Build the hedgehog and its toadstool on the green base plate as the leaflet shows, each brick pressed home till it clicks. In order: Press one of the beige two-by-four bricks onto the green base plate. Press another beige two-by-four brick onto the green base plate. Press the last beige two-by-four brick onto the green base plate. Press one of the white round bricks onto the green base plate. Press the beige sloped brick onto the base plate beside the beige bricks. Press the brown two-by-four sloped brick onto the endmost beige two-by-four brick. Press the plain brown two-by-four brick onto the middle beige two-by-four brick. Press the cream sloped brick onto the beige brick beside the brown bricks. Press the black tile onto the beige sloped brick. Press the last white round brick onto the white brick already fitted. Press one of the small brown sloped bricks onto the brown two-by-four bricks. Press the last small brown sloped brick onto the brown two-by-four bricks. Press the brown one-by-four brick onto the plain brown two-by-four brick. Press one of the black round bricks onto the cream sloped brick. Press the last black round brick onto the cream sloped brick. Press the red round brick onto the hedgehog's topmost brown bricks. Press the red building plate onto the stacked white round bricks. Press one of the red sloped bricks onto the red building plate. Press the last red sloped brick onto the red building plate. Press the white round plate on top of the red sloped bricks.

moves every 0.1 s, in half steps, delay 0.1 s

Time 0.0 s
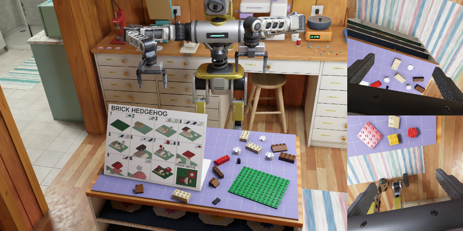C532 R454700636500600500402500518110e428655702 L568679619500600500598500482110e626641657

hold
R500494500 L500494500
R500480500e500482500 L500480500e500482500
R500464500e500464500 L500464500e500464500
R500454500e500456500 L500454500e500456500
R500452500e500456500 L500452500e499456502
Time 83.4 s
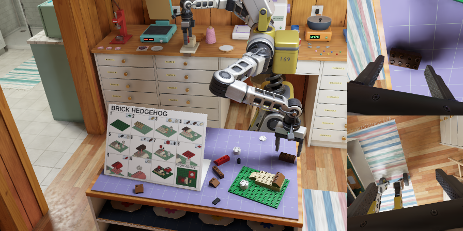C532 R503694767500600500526500597110e571649788 L595737542500600500414500551077e528659559

L500522500500498500500
L500528500
L500526500
L500518500
L500508500
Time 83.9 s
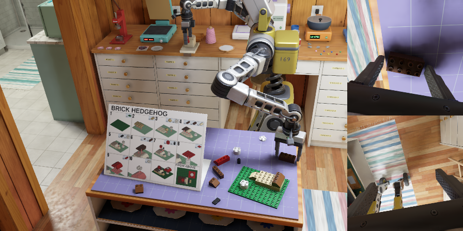C532 R503694767500600500526500597110e571649788 L595744541500600500414500550077e530660557

hold
hold
L500500500500500500460
L500500500500500500460
L500500500500500500460
L500500500500500500490
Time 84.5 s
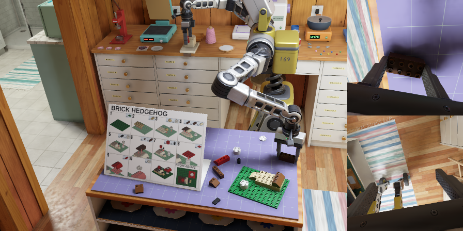C532 R503694767500600500526500597110e571649788 L595744541500600500414500550063e531660557

L500500500500500500490
L500500500500500500490
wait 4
L498492499500494500500
L497484497500484500500
L489474488500472500500
L480466474500458500500
L470466461500448500500
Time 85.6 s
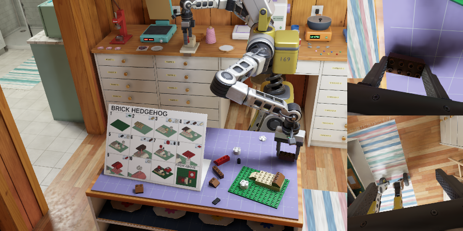C532 R503694767500600500526500597110e571649788 L594741540500600500408500540063e529659558

L464470453500442500500
L460474449500438500500
L460476449500436500500
L460478449500438500500
L458476448500438500500e489508509
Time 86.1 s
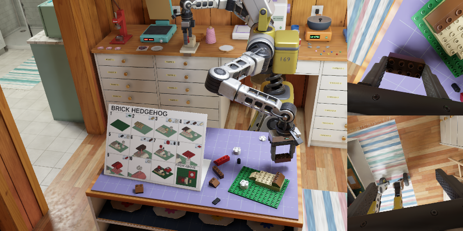C532 R503694767500600500526500597110e571649788 L584733528500600500401500486063e524657563

L458476448500436500500
L460480449500436500500
L460484449500438500500
L461488450500442500500
L470504464499450502500
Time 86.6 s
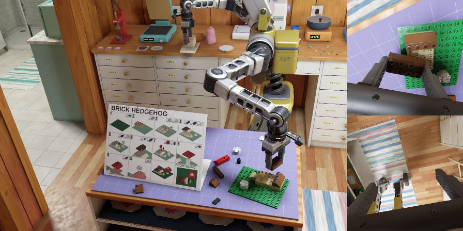C532 R503694767500600500526500597110e571649788 L572727513500600501426501433063e523658564

L483522477499462502500
L494534489500480500500
L497536497
L501532498
L504526498
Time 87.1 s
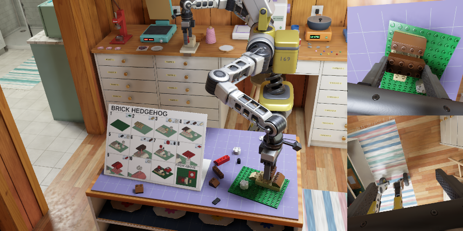C532 R503694767500600500526500597110e571649788 L568733508500600501447501415063e525660562

L503516500
hold
hold
hold
L502500501
L503502500500498500500
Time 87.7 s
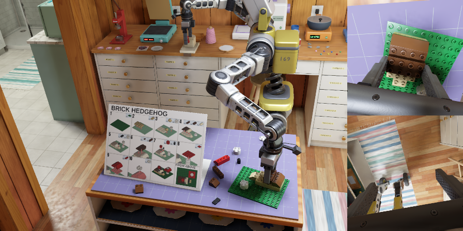C532 R503694767500600500526500597110e571649788 L568736507500600501447501415063e525661561

hold
L500502500
L500502500
L500504500
hold
